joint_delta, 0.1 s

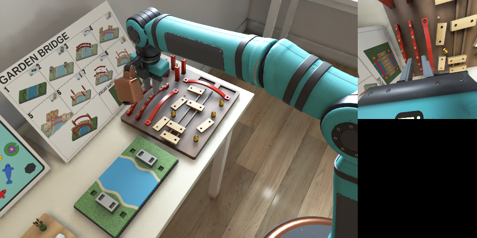R joints 23 15 89 1 76 -102, 752 -289 85, 1 1 -100, -98 20 -1, 22. Camera 427 311 786, 22 -58 -79, -93 -35 -1

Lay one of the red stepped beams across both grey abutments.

R500500502500498499500
